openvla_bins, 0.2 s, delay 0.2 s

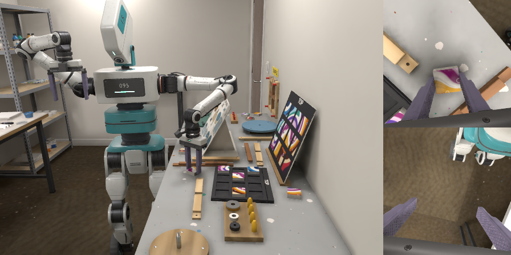R -549 -137 1349, 4 95 31, 100 -4 1, 128. L 10 195 1389, 3 95 31, -76 -18 63, 50. Base. Camera 633, -4 -95 -31

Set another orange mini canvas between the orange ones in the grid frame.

128 128 128 128 128 128 255 128 119 125 128 128 128 88 128 128 128
